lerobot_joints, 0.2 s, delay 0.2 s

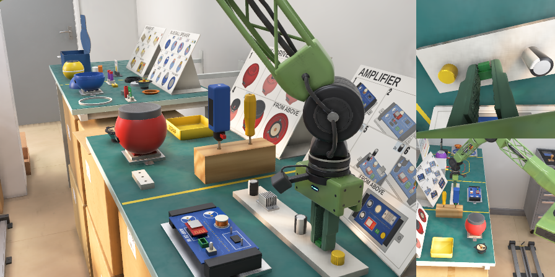R joints 3 62 80 0 39 139, 1012 -46 932, 0 0 -100, -61 79 0, 17. Torso joints 839. Base. Camera 967 -709 1333, -21 93 -31, 98 22 -1
{"j1.pos": 2.8, "j2.pos": 61.8, "j3.pos": 79.7, "j4.pos": 0.0, "j5.pos": 38.6, "j6.pos": 139.4, "grip.pos": 16, "t1.pos": 838.7, "forward.pos": 0.0, "left.pos": 0.0, "turn_left.pos": 0.0}

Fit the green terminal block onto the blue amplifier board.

{"j1.pos": 2.8, "j2.pos": 61.3, "j3.pos": 79.8, "j4.pos": 0.0, "j5.pos": 38.9, "j6.pos": 127.1, "grip.pos": 9, "t1.pos": 838.8, "forward.pos": -0.1, "left.pos": 0.1, "turn_left.pos": 0.0}
